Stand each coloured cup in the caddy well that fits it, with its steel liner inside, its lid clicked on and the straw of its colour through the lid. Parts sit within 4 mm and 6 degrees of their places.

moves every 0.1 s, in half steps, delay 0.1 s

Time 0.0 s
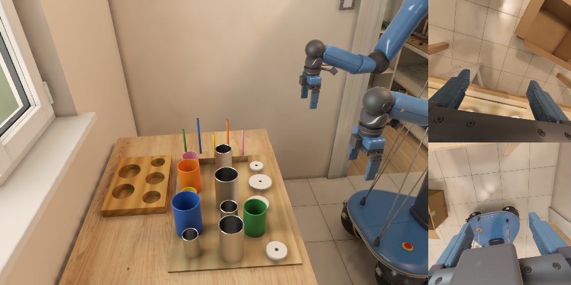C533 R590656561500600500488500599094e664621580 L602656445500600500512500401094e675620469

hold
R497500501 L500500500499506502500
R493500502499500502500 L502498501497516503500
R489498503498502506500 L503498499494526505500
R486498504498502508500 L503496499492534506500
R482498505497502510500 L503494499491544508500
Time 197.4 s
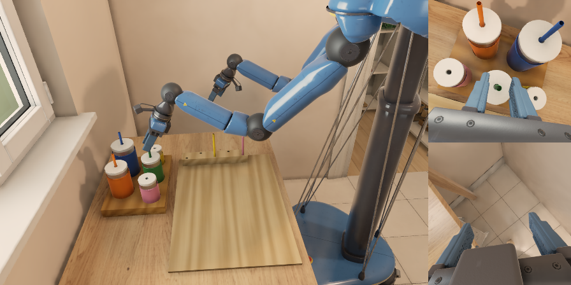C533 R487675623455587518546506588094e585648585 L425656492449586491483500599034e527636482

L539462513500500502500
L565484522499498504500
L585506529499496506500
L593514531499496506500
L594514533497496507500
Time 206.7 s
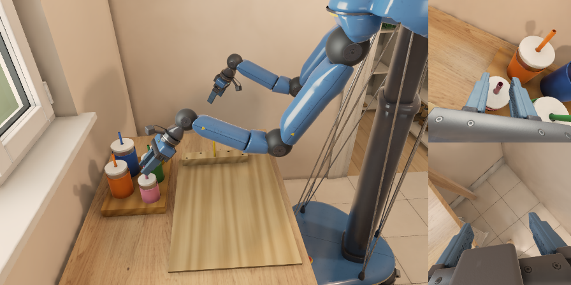C533 R487675623455587518546506588094e585648585 L426664465431568476466499594034e543647473

hold
L500472500
L502446502
L517446517500504498500
L535464534501506496500
L555492553503510493500
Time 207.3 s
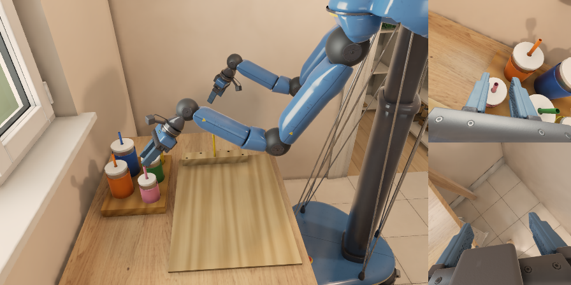C533 R487675623455587518546506588094e585648585 L429655468431569477468500595034e542647474

L570512570502514491500
L577516575502516489500
L580512579502518487500
L578508579502518487500
L578506579504518487500
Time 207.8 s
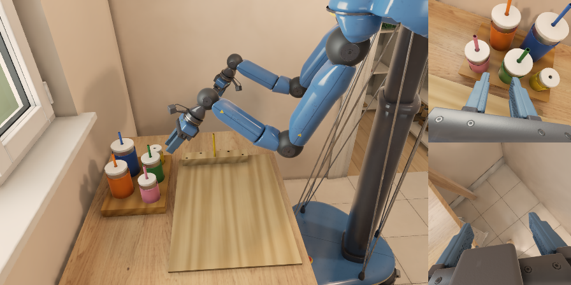C533 R487675623455587518546506588094e585648585 L449657487435575488482500598034e553652477

L578506581503520485500
L578506581501522486500
L578506581500524488500
L578504579500524488500
L570500570500522490500
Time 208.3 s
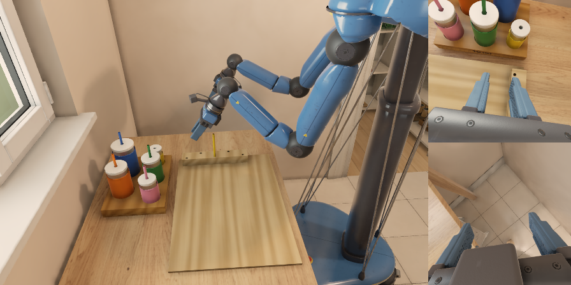C533 R487675623455587518546506588094e585648585 L471658509443582501502500600034e563654480

L558498558500520492500
L543500547501516494500
L533504534499510496500
L520506521500506498500
L510508512502504498500
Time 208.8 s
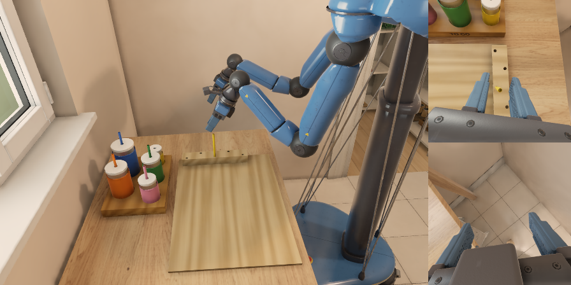C533 R487675623455587518546506588094e585648585 L484659523449585508517500599034e567655481

L505506505
hold
hold
L500512498
L500526498498500500500
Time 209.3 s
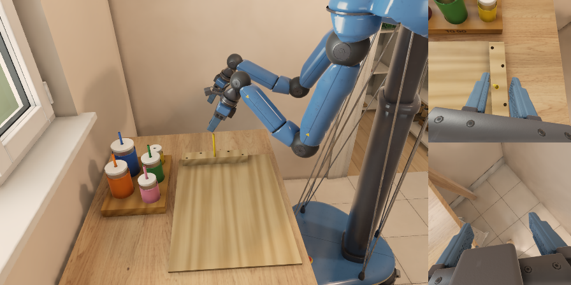C533 R487675623455587518546506588094e585648585 L484660524449586510518499598034e568655481

L502532498
L502532500
L500532500
L500528500500502500466
L500518500
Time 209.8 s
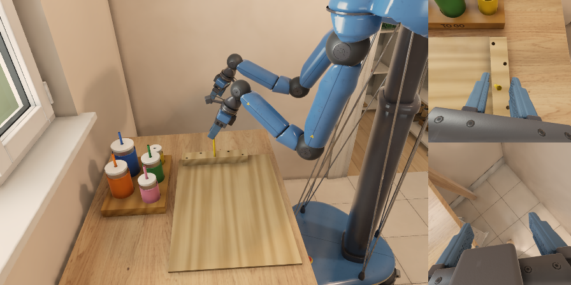C533 R487675623454587518546506588094e585648585 L484669523449586509518500598034e572656479

L500512500
hold
L502502500
hold
hold
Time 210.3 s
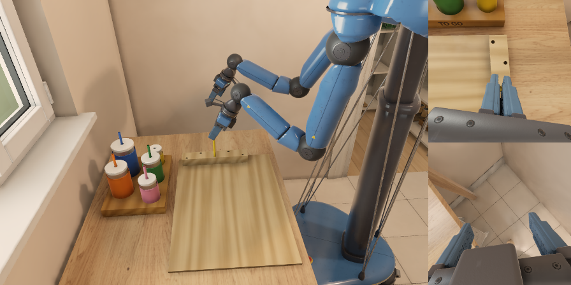C533 R487675623454587518546506588094e585648585 L485671524449586509519500598007e573657478

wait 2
L500486500
L500472500
L500454500
L496440499500498500500
L475432499500496500500
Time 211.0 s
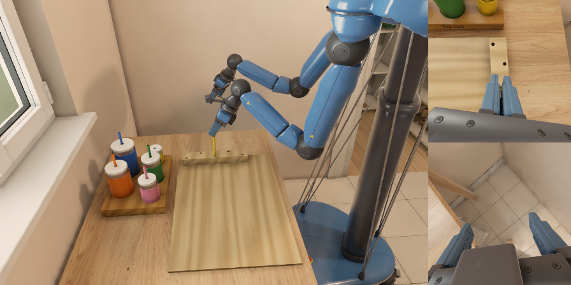C533 R487675623455587518546506588094e585648585 L485665523449586509519500598007e571656479

L452436495500494500500
L428454493500490500500
L409472493500488500500
L403474492500490500500
L404470490500490502500
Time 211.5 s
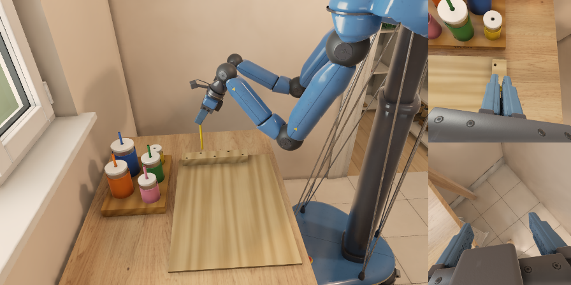C533 R487675623454587518546506588094e585648585 L469651522449586506512500599007e554650488

L406470489500490502500
L407472491500492502500
L405472493500492502500
L405474493500492500500
L417478493500494500500
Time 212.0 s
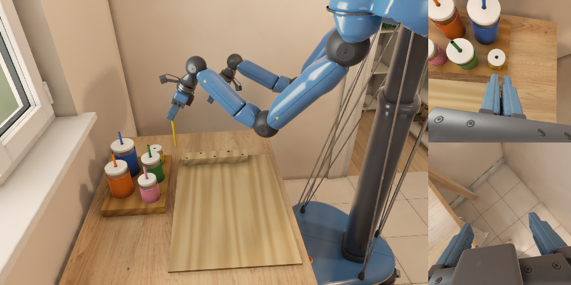C533 R487675623454587518546506588094e585648585 L443644520449586501503500600007e533638492

L429484493500496502500
L446494496500496502500
L463502497
L480510500
L492512501500500502500
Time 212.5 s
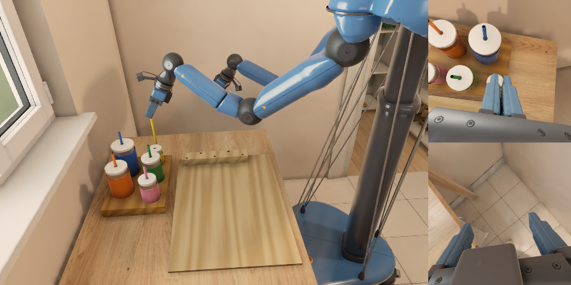C533 R487675623454587518546506588094e585648585 L424641518449586499498500600007e521627494

hold
L500502500
hold
hold
L500506500
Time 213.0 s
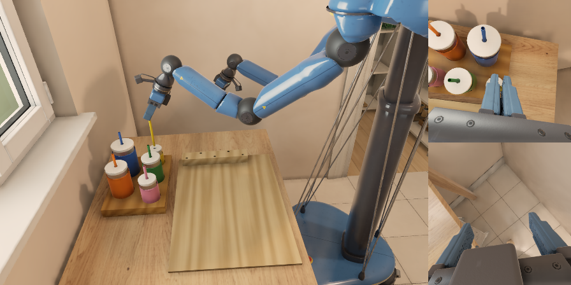C533 R487675623455587518546506588094e585648585 L424642518448586499498500600007e521627494

L500514502
L502518502
L502516500
L500514500
L500512500
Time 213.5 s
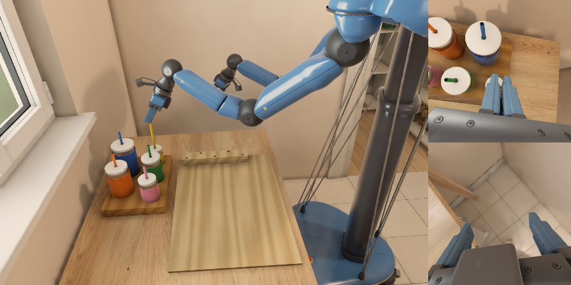C533 R487675623455587518546506588094e585648585 L424646518448586499498500600007e522628493

hold
hold
hold
L502516500
L502536500
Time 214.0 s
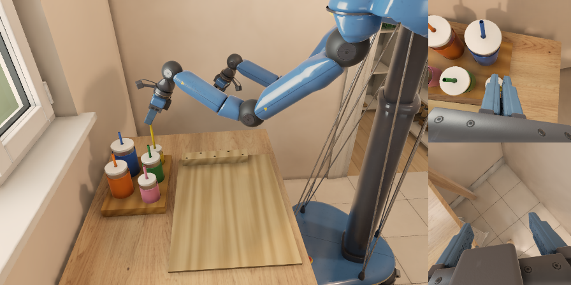C533 R487675623454587518546506588094e585648585 L424649518449586499498500600007e523629493

L500552500
L500560500
L502560498
L500552498
L500538500
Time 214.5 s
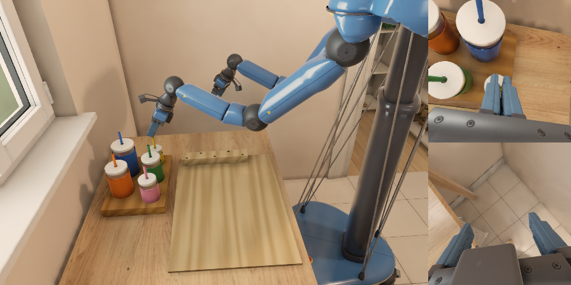C533 R487675623455587518546506588094e585648585 L424663518449586499498500600007e526632492

L502526500500500500526
L502516500
L500510500
hold
hold
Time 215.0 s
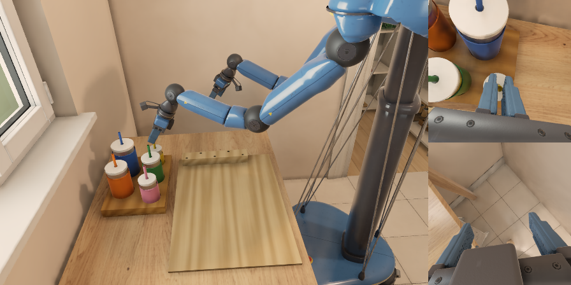C533 R487675623455587518546506588094e585648585 L424669518449586499498500600020e527634491

hold
hold
hold
hold
L500472500
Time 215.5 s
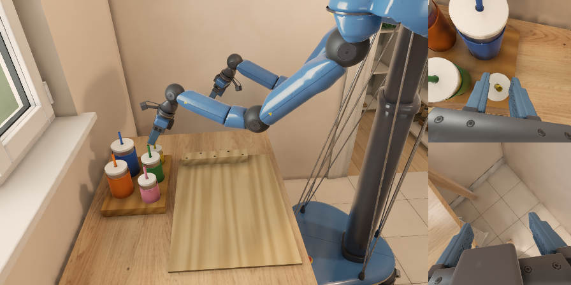C533 R487675623455587518546506588094e585648585 L424669518449586499498500600033e527634491

L502444502
L514434510500502500500
L530440521500504500500
L552448537500508500500
L568456550500512500540
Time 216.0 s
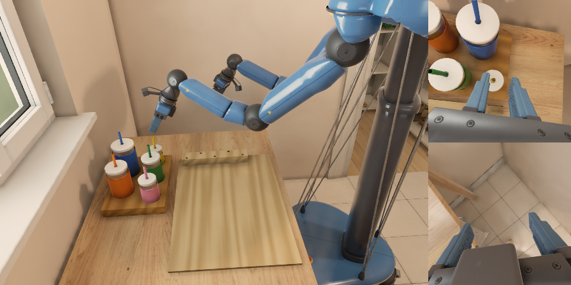C533 R487675623455587518546506588094e585648585 L430653523448586501502500600033e529634494

L567468551500514500540
L554480541500512498540
L538488527500508498540
L524494518500504500540
L512498510500502500540
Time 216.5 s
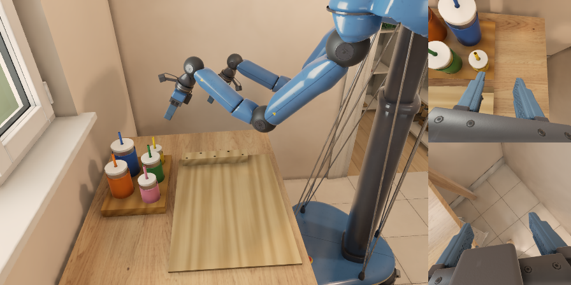C533 R487675623454587518546506588094e585648585 L443648532449586506511500599054e534637496

L505500503500500500532
hold
hold
hold
hold
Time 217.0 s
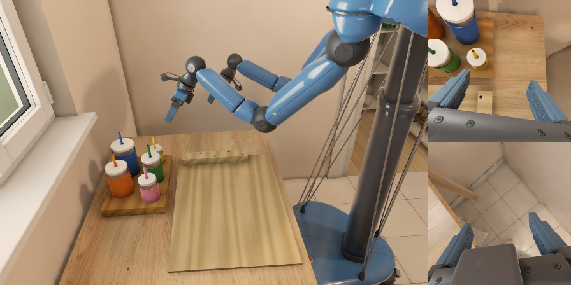C533 R487675623454587518546506588094e585648585 L444648533448585506511500599094e535638497

hold
hold
hold
hold
hold
